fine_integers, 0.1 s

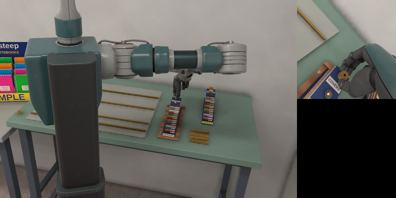R 372 -487 82, 0 -1 -100, 98 -20 0, 13, tips 15 32 124, 24 61 125, 7 60 125, -10 40 64, -21 39 58. Base. Camera -854 7 768, 84 -24 -48, -25 -97 4
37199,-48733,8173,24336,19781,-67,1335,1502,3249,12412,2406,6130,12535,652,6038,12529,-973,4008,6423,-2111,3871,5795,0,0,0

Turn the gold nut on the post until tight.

37137,-48727,8127,24938,19036,-66,0,1588,4340,12061,2314,5584,12355,597,5491,12313,-973,4007,6137,-2015,3971,5508,7,18,-3
